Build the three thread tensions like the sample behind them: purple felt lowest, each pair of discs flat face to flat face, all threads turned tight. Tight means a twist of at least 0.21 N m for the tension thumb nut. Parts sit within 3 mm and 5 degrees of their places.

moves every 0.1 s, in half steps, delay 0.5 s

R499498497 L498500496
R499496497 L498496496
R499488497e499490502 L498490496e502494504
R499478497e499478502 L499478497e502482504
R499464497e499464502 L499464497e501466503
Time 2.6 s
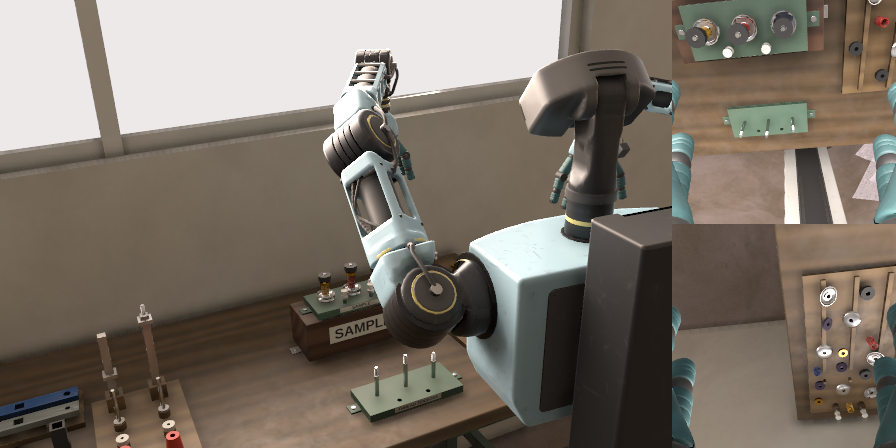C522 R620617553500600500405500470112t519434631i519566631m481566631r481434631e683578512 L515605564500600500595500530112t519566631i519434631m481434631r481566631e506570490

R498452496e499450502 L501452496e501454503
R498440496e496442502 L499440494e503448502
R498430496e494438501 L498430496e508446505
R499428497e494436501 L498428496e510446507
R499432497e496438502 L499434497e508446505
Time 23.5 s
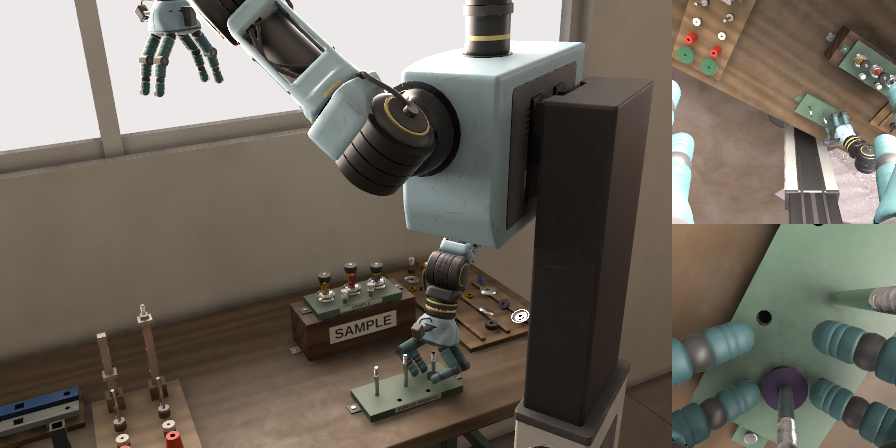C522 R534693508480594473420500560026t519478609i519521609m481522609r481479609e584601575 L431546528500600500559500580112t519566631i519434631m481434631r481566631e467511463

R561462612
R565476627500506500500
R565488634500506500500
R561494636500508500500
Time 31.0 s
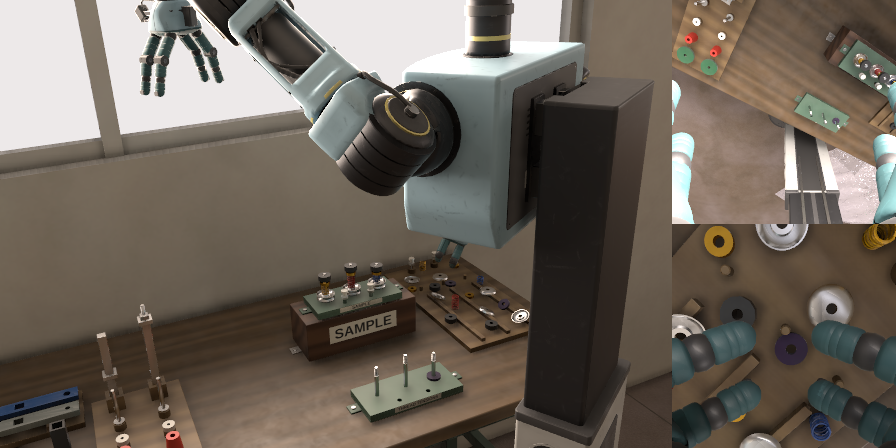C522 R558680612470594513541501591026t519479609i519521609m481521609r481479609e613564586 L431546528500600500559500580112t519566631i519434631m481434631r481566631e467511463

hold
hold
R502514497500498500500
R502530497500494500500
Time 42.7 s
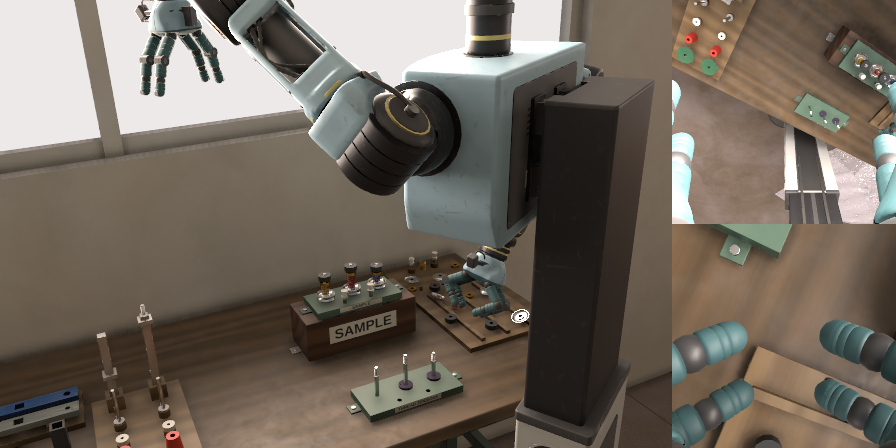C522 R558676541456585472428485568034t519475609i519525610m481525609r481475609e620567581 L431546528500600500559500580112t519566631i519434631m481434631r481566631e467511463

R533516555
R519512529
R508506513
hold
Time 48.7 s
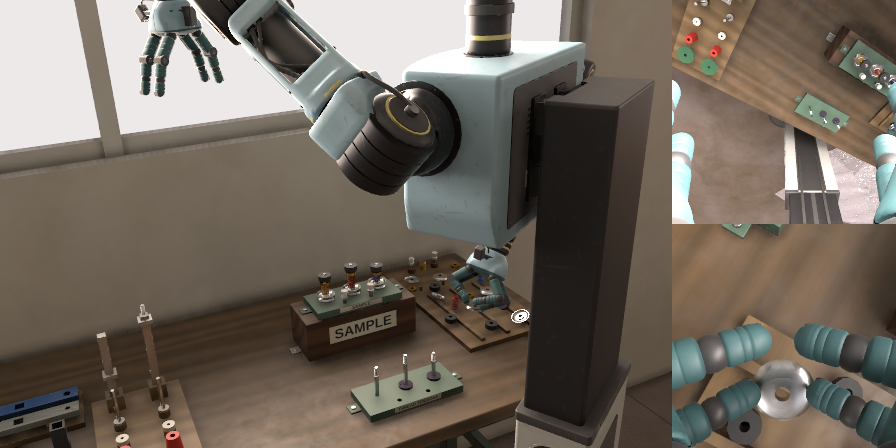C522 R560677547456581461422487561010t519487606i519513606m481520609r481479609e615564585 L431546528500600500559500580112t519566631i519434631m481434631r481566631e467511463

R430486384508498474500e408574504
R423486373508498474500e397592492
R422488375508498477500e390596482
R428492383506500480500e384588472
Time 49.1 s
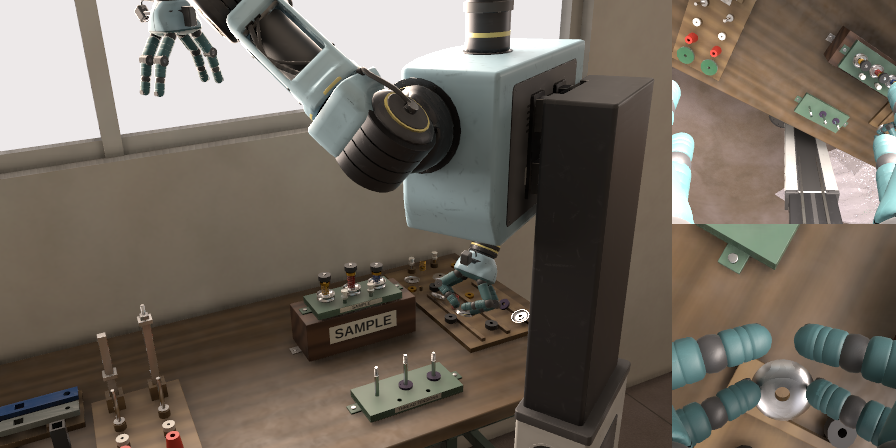C522 R554676540459584464422488561010t519487606i519513606m481520609r481479609e607565589 L431547528500600500559500581112t519566631i519434631m481434631r481566631e467511463

R443498408
R460504433
R478506461501500498500
hold
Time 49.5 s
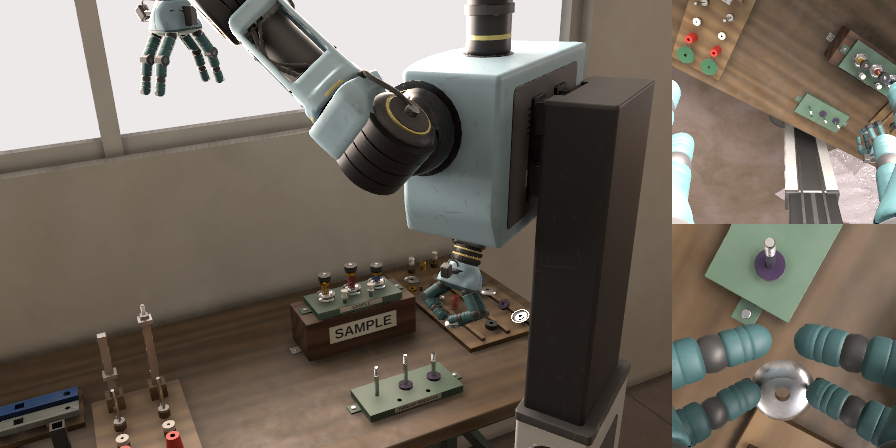C522 R545674526471590467420496560010t519487606i519513606m481520609r481479609e595575590 L431546528500600500559500580112t519566631i519434631m481434631r481566631e467511463

hold
hold
hold
R501510498
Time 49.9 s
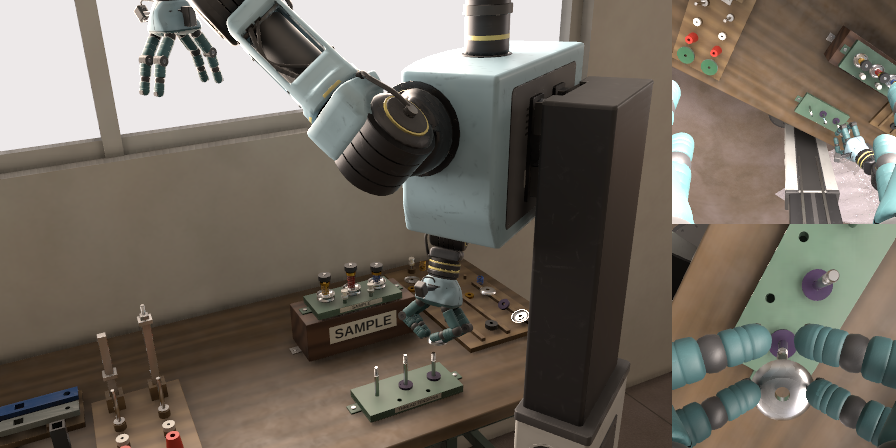C522 R535674510479593470420501560010t519487606i519513606m481520609r481479609e579587586 L431546528500600500559500580112t519566631i519434631m481434631r481566631e467511463

R501520498
R501526498
R501526498
R501532498
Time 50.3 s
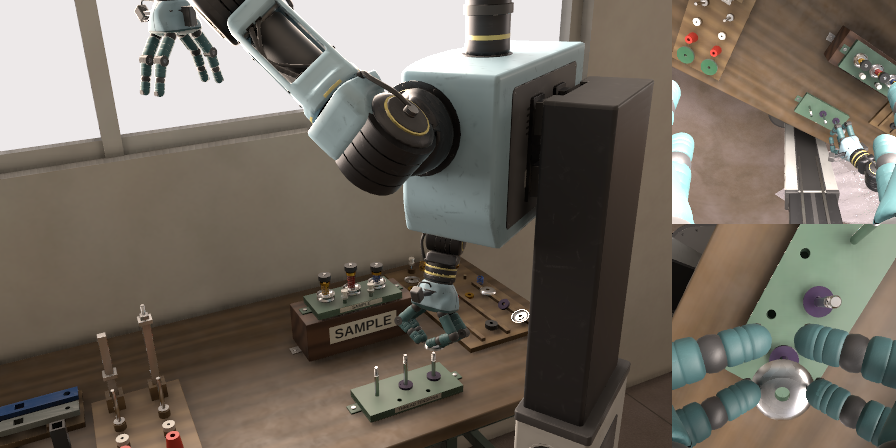C522 R534675508479593470420501559010t519487606i519513606m481520609r481479609e577589584 L431546528500600500559500580112t519566631i519434631m481434631r481566631e467511463

R501540498
R501552498
R501560498e486524481
R502556497
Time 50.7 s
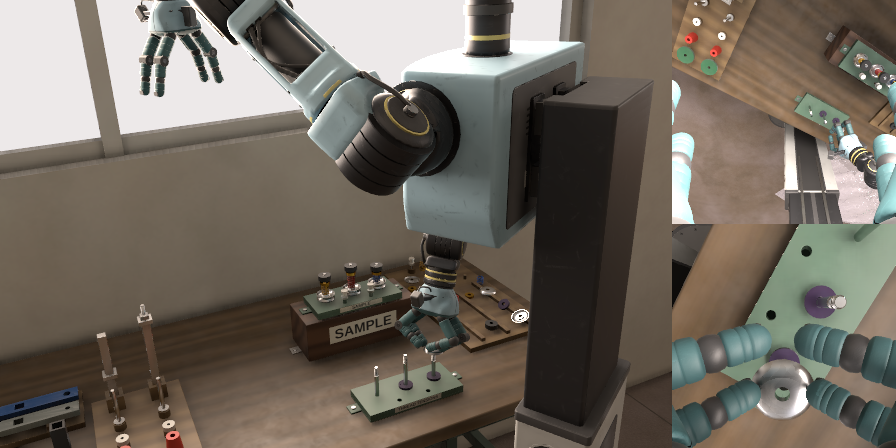C522 R534677508479593470420501559010t519487606i519513606m481520609r481479609e577590584 L431546528500600500559500580112t519566631i519434631m481434631r481566631e467511463

R501546498
Rt500497501i500503501m500496497r500505497
R503514499t500492503i500509503m500501499r500499499
Rt500488504i500513505m500506501r500495501
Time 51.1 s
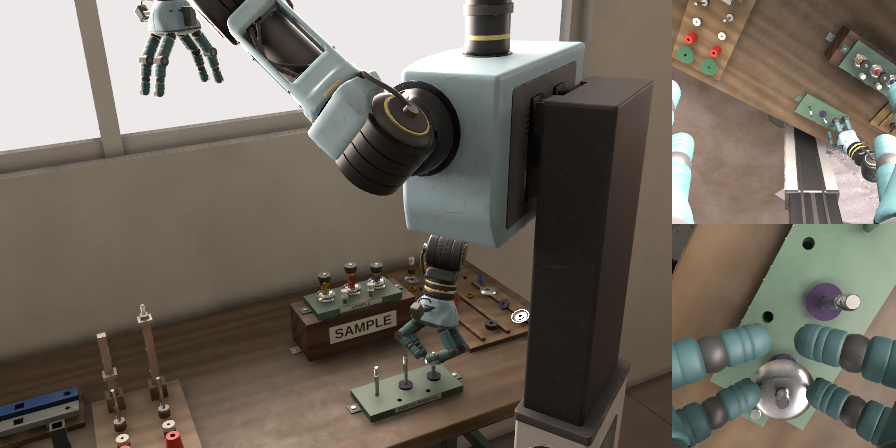C522 R533684508479593470420501559010t519487606i519513606m481520609r481479609e576593582 L431546528500600500559500580112t519566631i519434631m481434631r481566631e467511463

Ri500511504m500506501r500494501
hold
hold
hold
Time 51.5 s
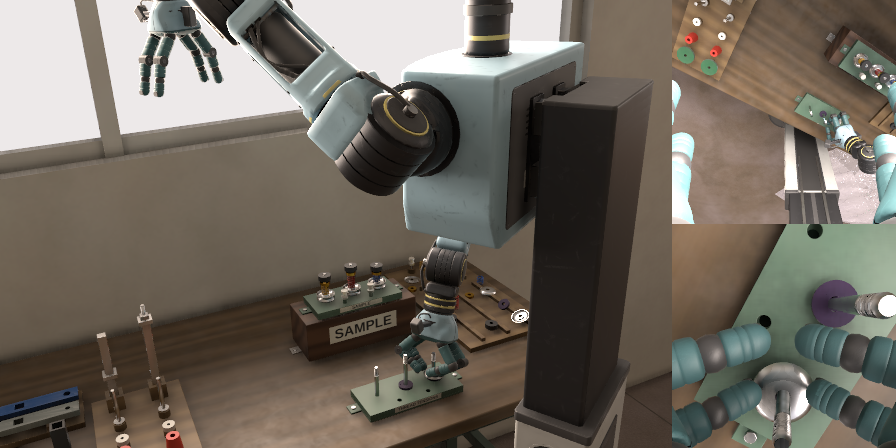C522 R533691508479593470420501559012t519485607i519514606m481520609r481480609e575596579 L431546528500600500559500580112t519566631i519434631m481434631r481566631e467511463

hold
hold
R501484498
R502468501
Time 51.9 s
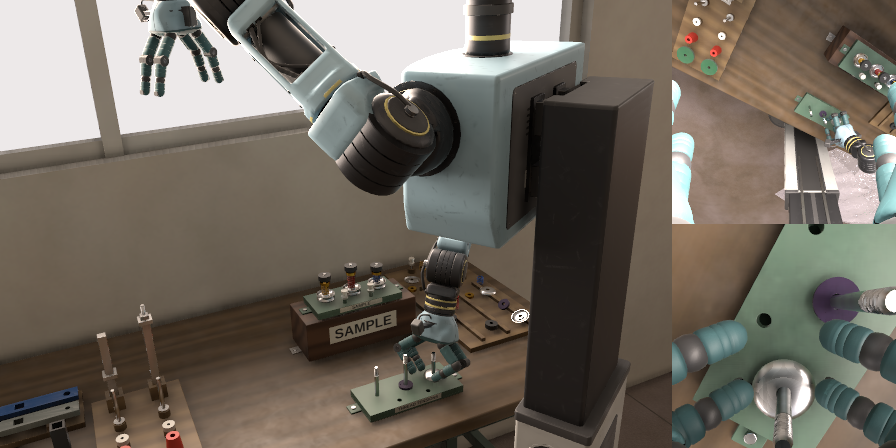C522 R534691508479593470420501559035t519475610i519525610m481526610r481474610e575596579 L431546528500600500559500580112t519566631i519434631m481434631r481566631e467511463

R508448510
R516436523503502499500i500499500m500499500r500501500
R536440547508508496500i500500499m500500499r500501500e542448537
R553450576514514490500i500499500m500499500
R568468597518520483500t500502499i500497499m500497499r500503499
R577484608523526479500t500501499i500499499m500499499r500501499
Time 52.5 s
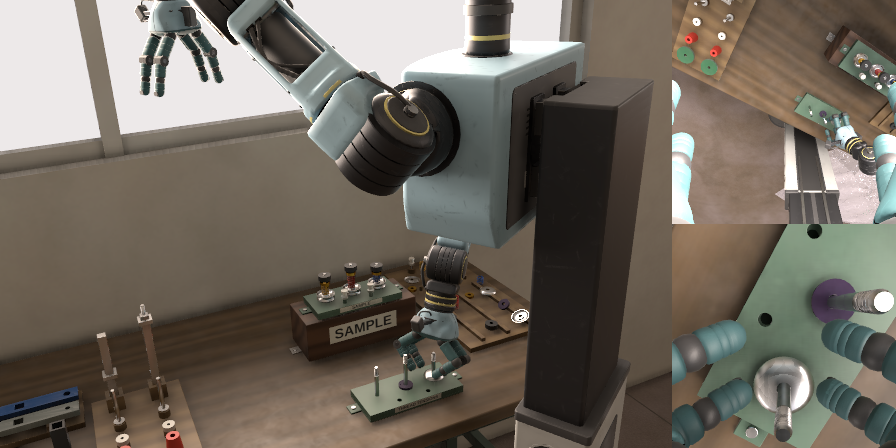C522 R534689508479593470420501559035t519474610i519526610m481526610r481474610e575595580 L431546528500600500559500580112t519566631i519434631m481434631r481566631e467511463

R578496614525528476500t500501499i500498499m500497499r500502499
R580502615526532474500i500500499m500500499r500500499e561450513
R579506617527532470500t500501500
R581508618527534470500i500499500m500499500r500501500
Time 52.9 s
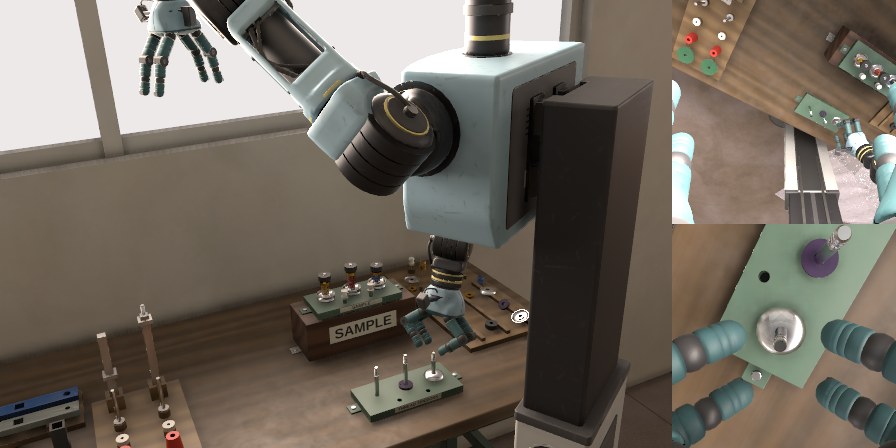C522 R539680516480595475422501563034t519474610i519525610m481525610r481475610e581588585 L431546528500600500559500580112t519566631i519434631m481434631r481566631e467511463

R581510618526534467500t500502499i500497499m500497499r500504499
R583510617524532468500t500500499i500500501m500500501r500500501
R582510616521530468500t500502499i500497499m500498499r500502499
R583512614520528470500t500500501i500500501m500500501r500500501
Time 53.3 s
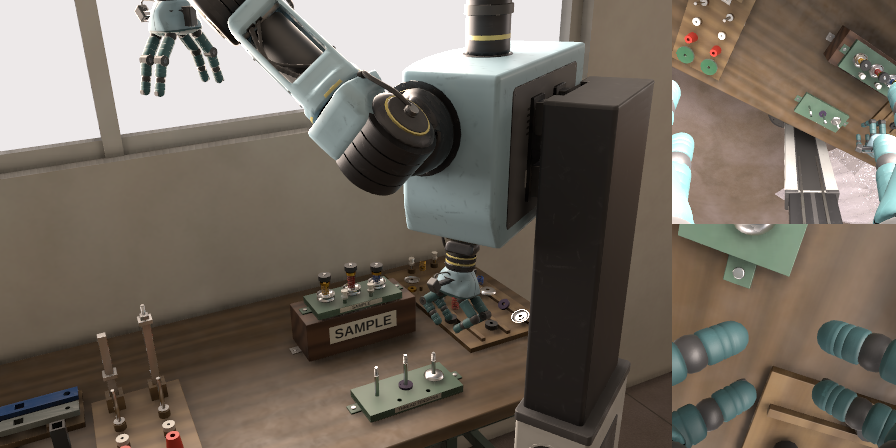C522 R551679534489599489433501574032t519476609i519523609m481523609r481477609e593580588 L431546528500600500559500580112t519566631i519434631m481434631r481566631e467511463

R577512608518526473500t500502500i500497499m500497499r500503499
R571514599513522477500t500503499i500495498m500495498r500506498
R555516577508514484500t500501500i500500501m500500501r500499500
R540516552i500502501r500498501
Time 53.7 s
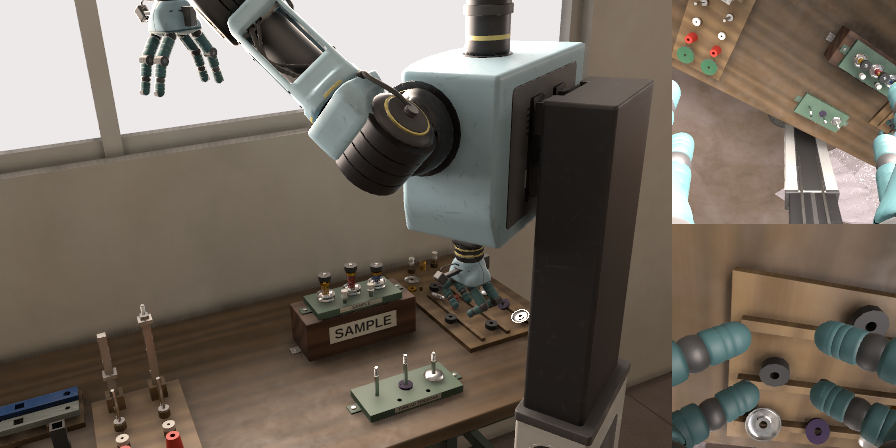C522 R564681553505600502447501585029t519477609i519522609m481522609r481478609e600574589 L431546528500600500559500580112t519566631i519434631m481434631r481566631e467511463

R523512527i500503501
hold
R503502502503500499500m500501500
hold
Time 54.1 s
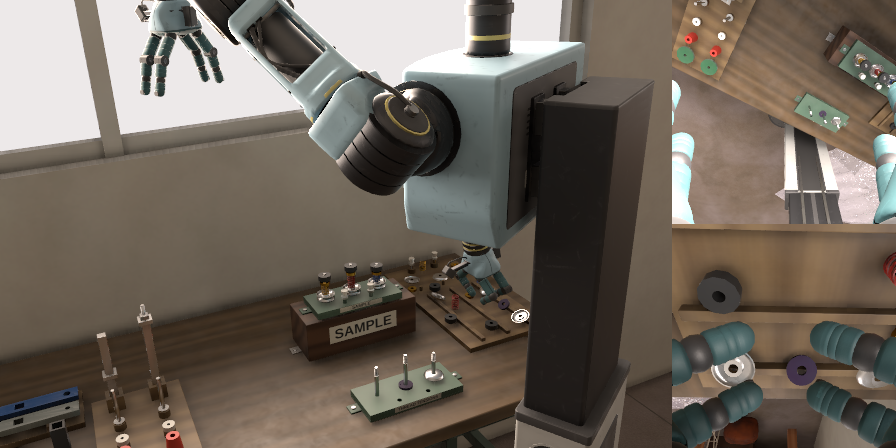C522 R576683570520598508459501591024t519479608i519519608m481519608r481481608e606570588 L431546528500600500559500580112t519566631i519434631m481434631r481566631e467511463

hold
hold
R501498496498490503500
R502498494493478507500
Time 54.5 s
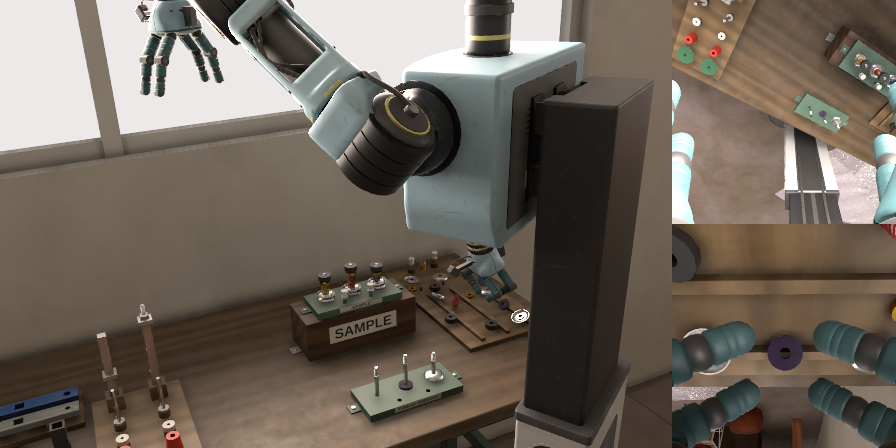C522 R580685575522597509460501592027t519479609i519522609m481521609r481479609e607569588 L431546528500600500559500580112t519566631i519434631m481434631r481566631e467511463

R504496491487458513500
R505496489481440518500
R507494486477428521500
R507494486471420522500
R509492487468418520500
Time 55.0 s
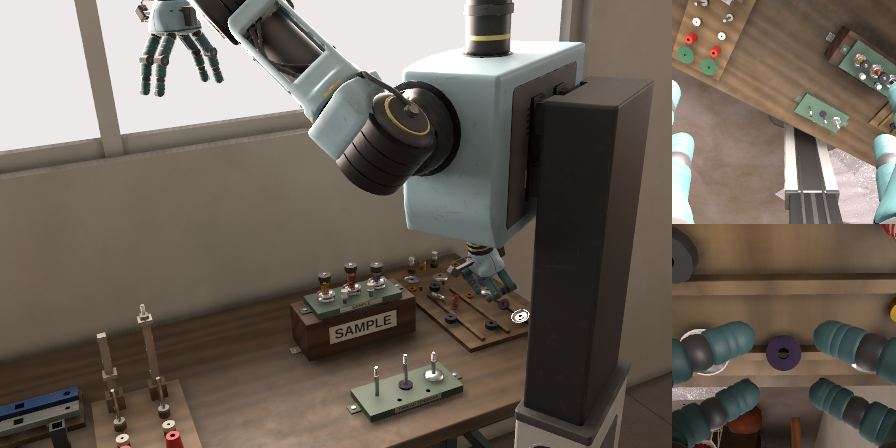C522 R579685575522597510460500592027t519479609i519522609m481522609r481479609e607569588 L431546528500600500559500580112t519566631i519434631m481434631r481566631e467511463

R509492489466416516500
R511492491465416513500
R510492492464416507500
R512492493465416503500
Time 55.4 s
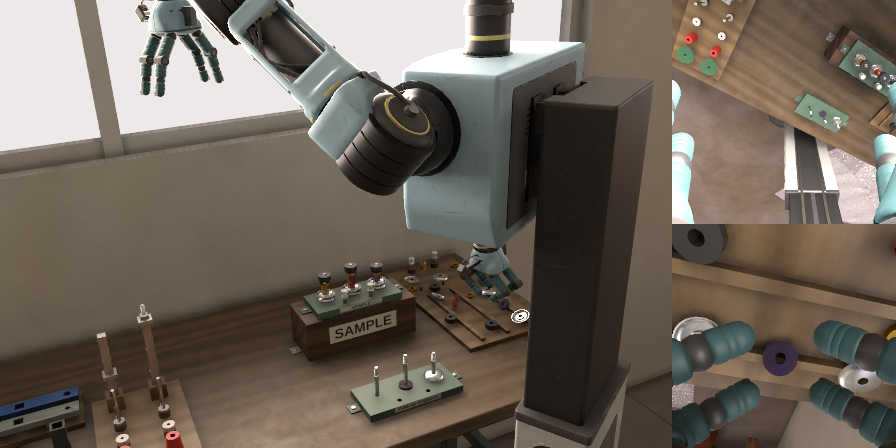C522 R580685573512599506437503577027t519479609i519522609m481522609r481479609e612566586 L431546528500600500559500580112t519566631i519434631m481434631r481566631e467511463

R512492496462416499500
R513492494463416495500
R514492497463416490500
R513492499464416486500
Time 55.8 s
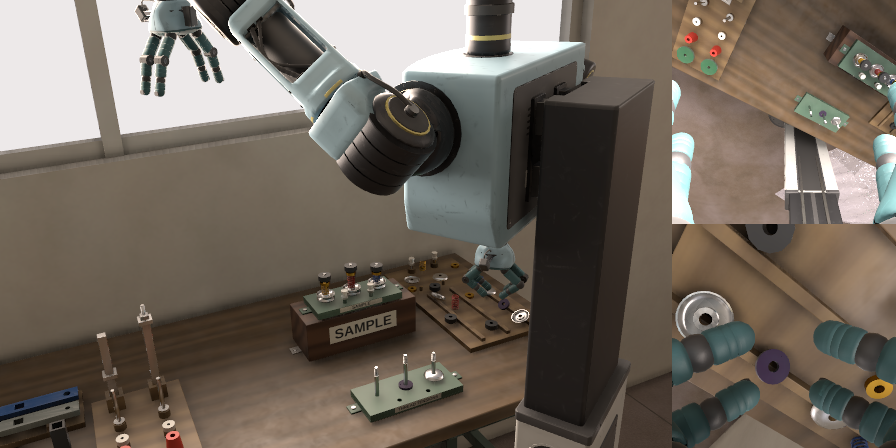C522 R581684571504600491409507542027t519479609i519522609m481522609r481479609e616563585 L431546528500600500559500580112t519566631i519434631m481434631r481566631e467511463

R511492502466416482500
R512492503469416477500
R511492505472416474500
R510492507475416472500
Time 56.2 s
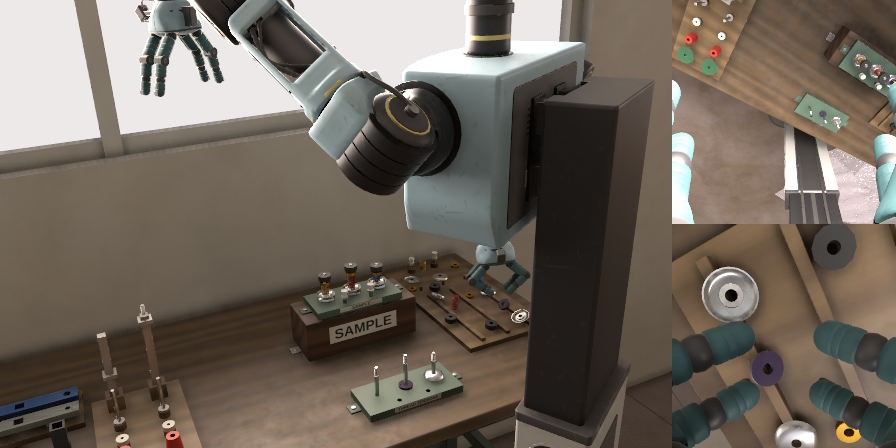C522 R583683571511596475401511497027t519479609i519522609m481522609r481479609e614563585 L431546528500600500559500580112t519566631i519434631m481434631r481566631e467511463

R507492507479416470500
R506492509484416466500
R503492509488416463500
R502492511492416461500e425550494
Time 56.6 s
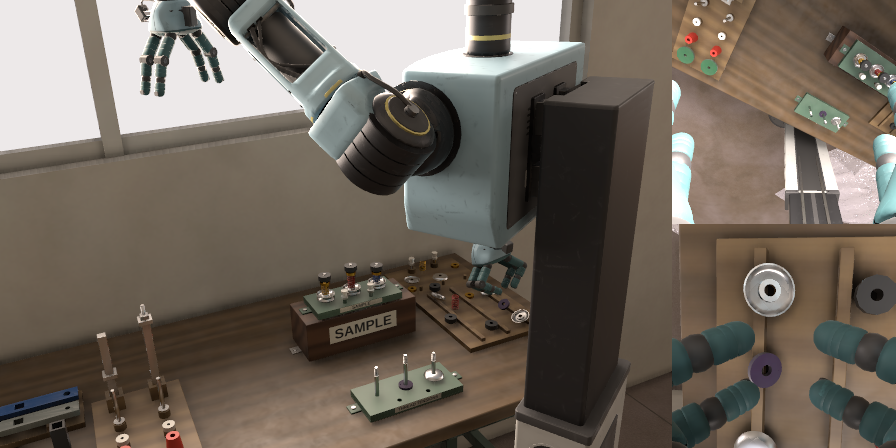C522 R586682571532589468414514452027t519479609i519522609m481522609r481479609e607567588 L431546528500600500559500580112t519566631i519434631m481434631r481566631e467511463

R501494510495416463500
R499494509500420464500
R497494508504428469500
R497494505505442474500e457540481
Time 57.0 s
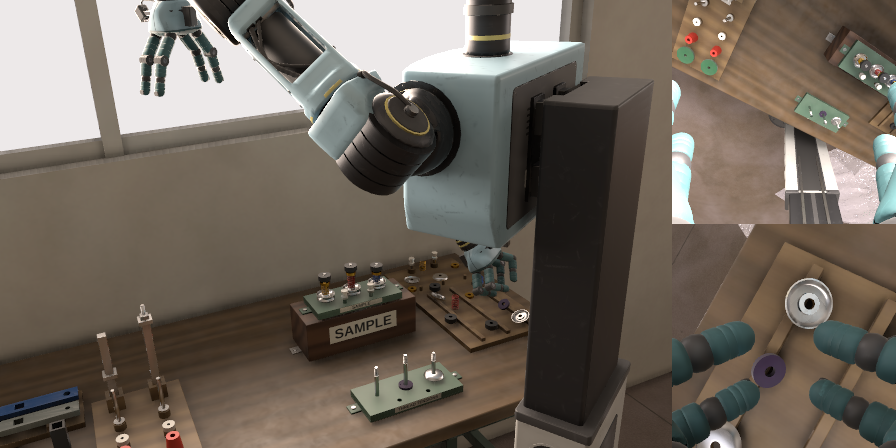C522 R588680572558578477446516417027t519479609i519522609m481522609r481479609e596572590 L431546528500600500559500580112t519566631i519434631m481434631r481566631e467511463

R498496503505458482500
hold
hold
R501500498501494498500
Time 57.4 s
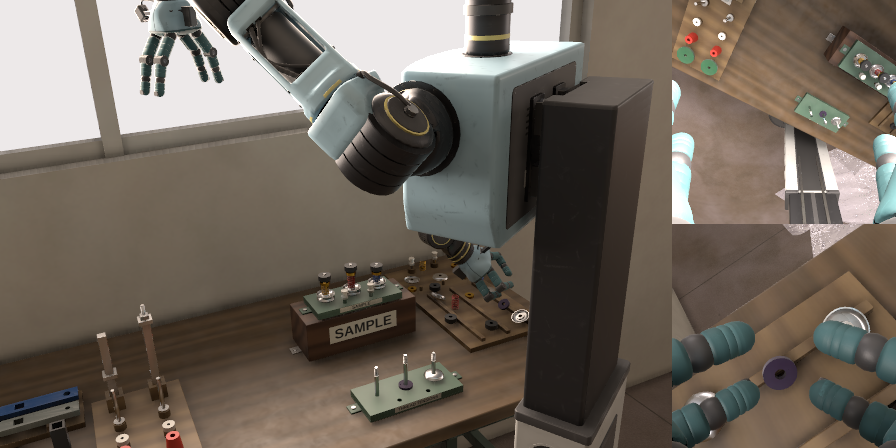C522 R589679575576564505491519402027t519479609i519522609m481522609r481479609e585580589 L431546528500600500559500580112t519566631i519434631m481434631r481566631e467511463

hold
R499498497
hold
R501500498500502500500
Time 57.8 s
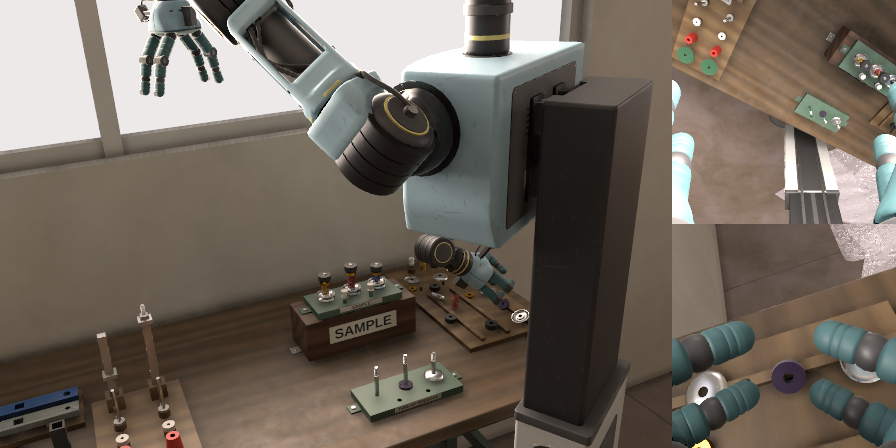C522 R588678577579555527519520404027t519479609i519522609m481522609r481479609e579585587 L431546528500600500559500580112t519566631i519434631m481434631r481566631e467511463

R506512502499504502500
R512526503497508501500
R518540505496508502500
R522550507496508502500
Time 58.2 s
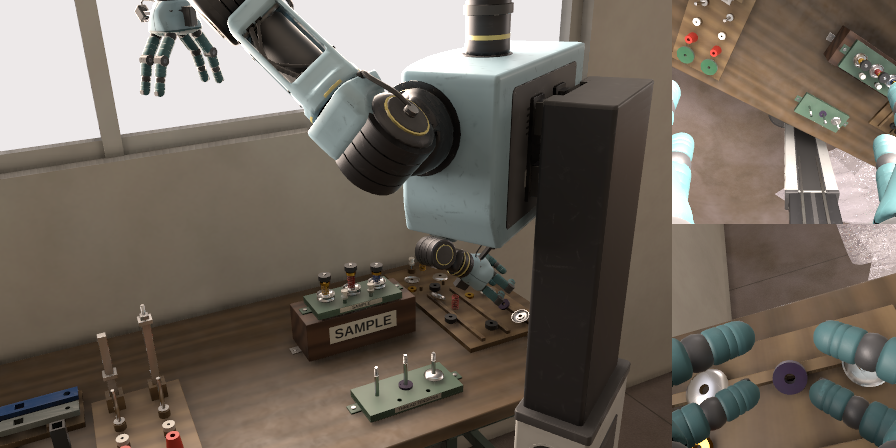C522 R588678577579554529522520404027t519479609i519522609m481522609r481479609e579585586 L431546528500600500559500580112t519566631i519434631m481434631r481566631e467511463

R520546506498506503500
R516538505
hold
R504512501499498502500t500506500i500494500m500494500r500506500
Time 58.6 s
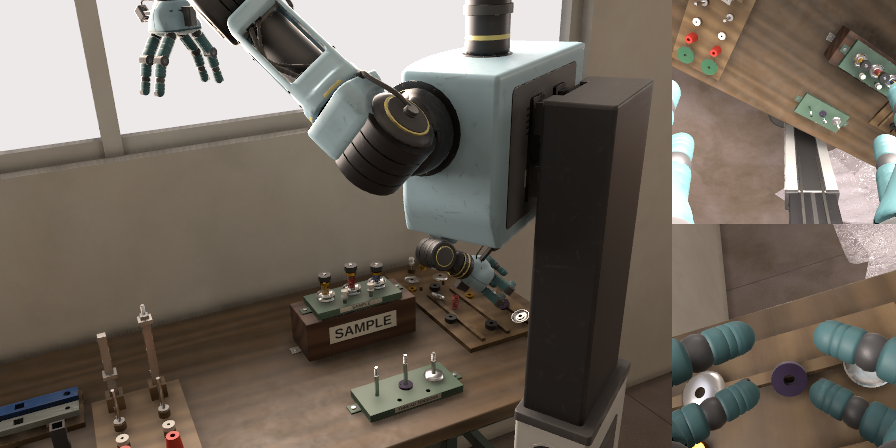C522 R589681577580554527519519404027t519479609i519522609m481522609r481479609e579586586 L431546528500600500559500580112t519566631i519434631m481434631r481566631e467511463

R503504499500496500500t500501499i500499499m500498499r500501499
R501500498t500502499i500496498m500496498r500504498
R501498498500496500500t500505500i500495500m500495500r500505500
R501498498500496500500t500504501i500496501r500504501
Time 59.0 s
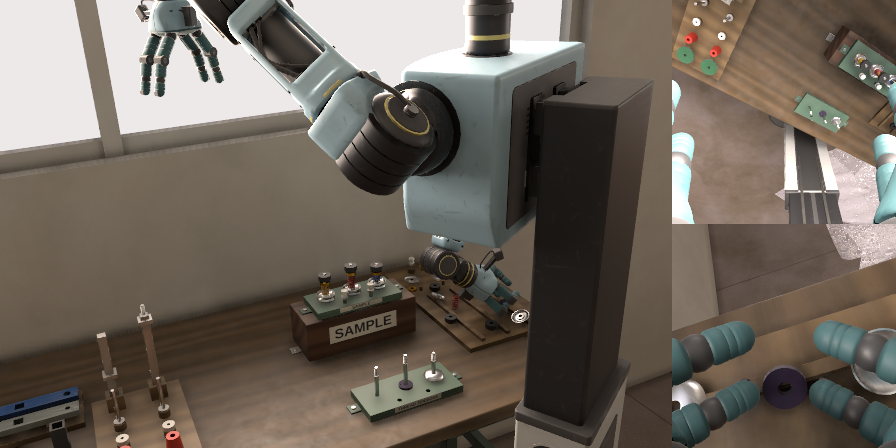C522 R592688578580555523516518403027t519479609i519522609m481522609r481479609e579589584 L431546528500600500559500580112t519566631i519434631m481434631r481566631e467511463

R501498498500496500500t500504501i500496501m500496501r500504501
R499496497500496500500t500504500i500496500
R499490497t500501499i500499499m500499499r500502499
R497478498t500501498i500498498m500496497r500504497
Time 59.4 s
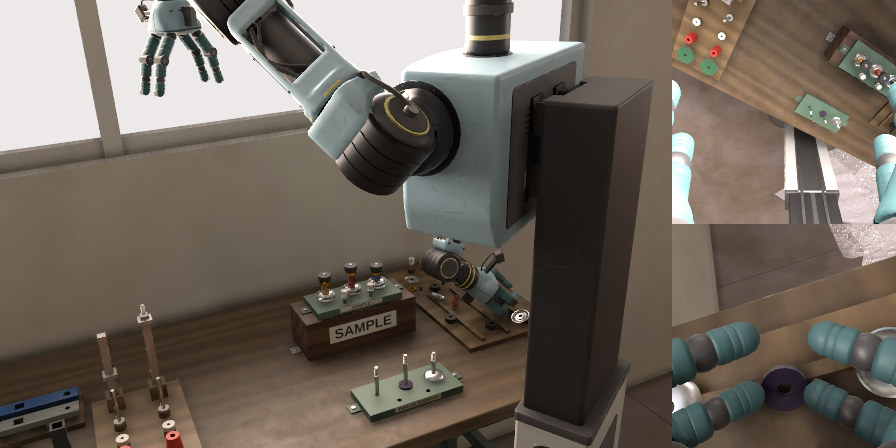C522 R593689579579556525517518403021t519481608i519519608m481518608r481482608e579590583 L431546528500600500559500580112t519566631i519434631m481434631r481566631e467511463

R495458497t500502498i500496497m500493496r500507496
R495444497m500493495r500507495
R496444495t500502499
R498452496
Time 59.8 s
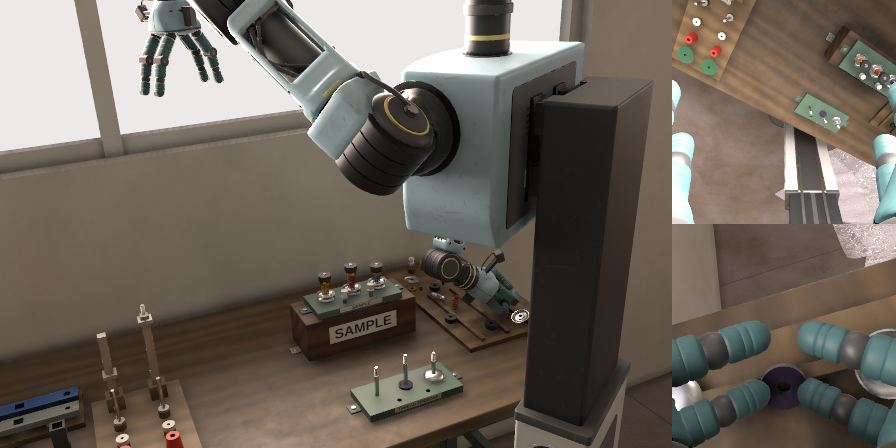C522 R592689579579556526520518404010t519487609i519514609m481515610r481484610e579590584 L431546528500600500559500580112t519566631i519434631m481434631r481566631e467511463

R499468497
hold
R501492498
hold
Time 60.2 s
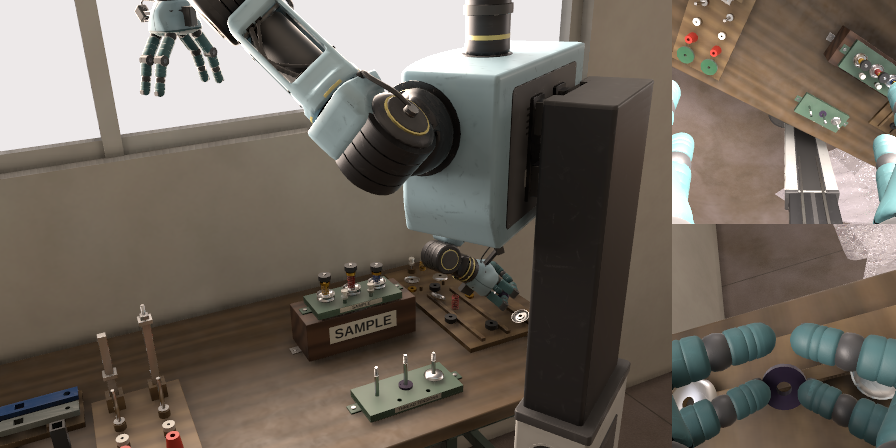C522 R592683578578556527520518404005t519489607i519510606m481515609r481485610e580587586 L431546528500600500559500580112t519566631i519434631m481434631r481566631e467511463

hold
hold
R497486493
R490472486
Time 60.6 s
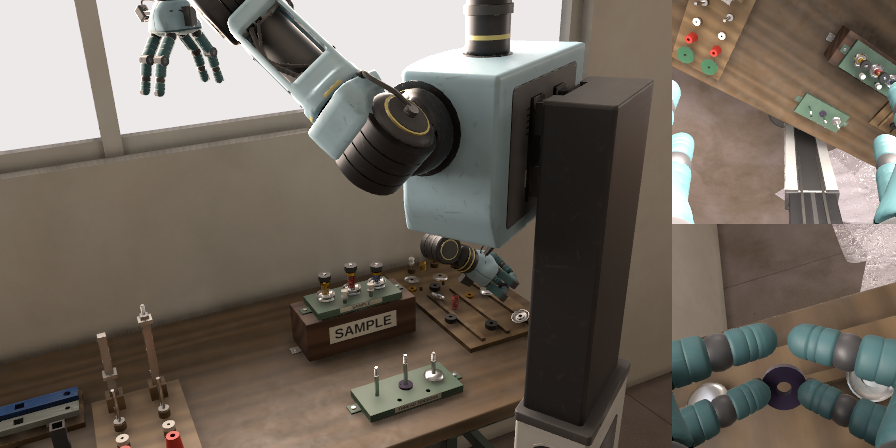C522 R591678578579556526520518404004t519489607i519510606m481515609r481485610e583583587 L431546528500600500559500580112t519566631i519434631m481434631r481566631e467511463

R470458469499500504500
R452454449497500508500
R430458428495500511500
R417468412495500516500
R409478402491500521500e446514491
R404486399489500524500
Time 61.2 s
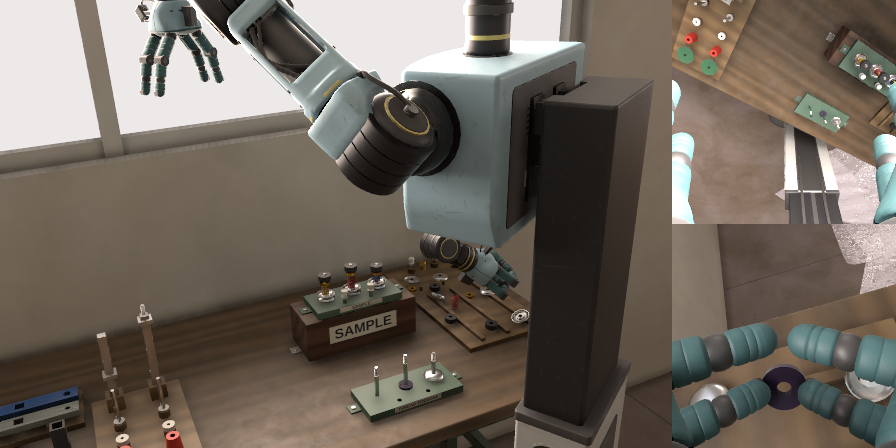C522 R591676578579556526520518404004t519489607i519510606m481515609r481485609e583583588 L431546528500600500559500580112t519566631i519434631m481434631r481566631e467511463

R404492399488500526500
R402496397487500527500
R403500396487500527500
R403502396486500529500
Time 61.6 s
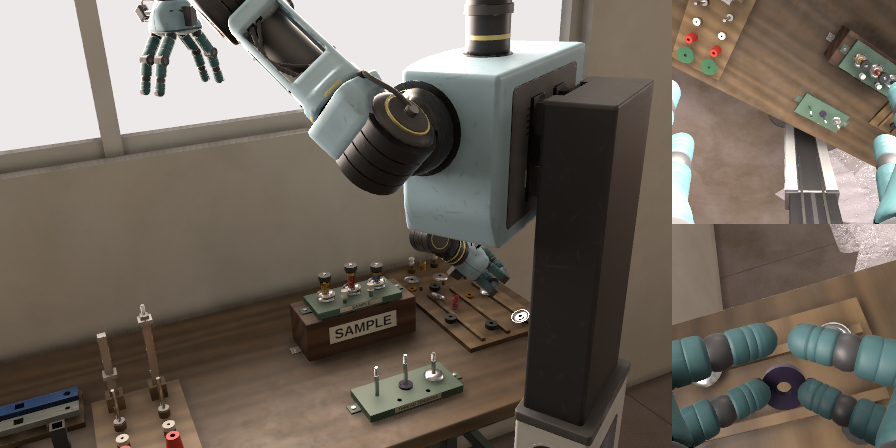C522 R582670569575560526519517403004t519489607i519510606m481515609r481485610e581582588 L431546528500600500559500580112t519566631i519434631m481434631r481566631e467511463

R405502397486500529500
R404502399487500530500
R404502399487500530500
R402504397486500529500e437522458
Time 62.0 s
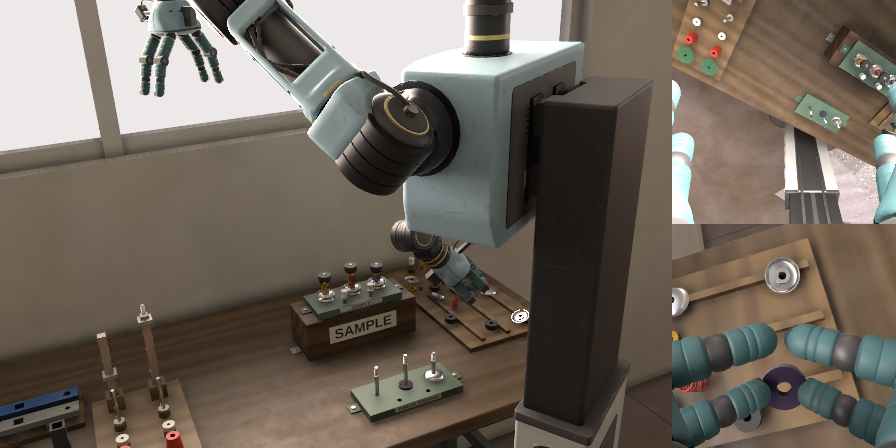C522 R566669553567571522518514403004t519489607i519510606m481515609r481485610e572585586 L431546528500600500559500580112t519566631i519434631m481434631r481566631e467511463

R402504397486500529500e437520454
R402504397486500529500e438520449
R404506399487502527500e439520443
R404508399488500526500
